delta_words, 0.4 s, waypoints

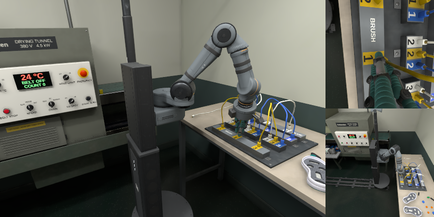R 389 462 858, 11 92 37, 30 -39 87, 17. Base. Camera 1385, -2 34 94, 100 5 0

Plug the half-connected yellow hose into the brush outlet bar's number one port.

R down 20 tipnear 1 close 16 B500500500
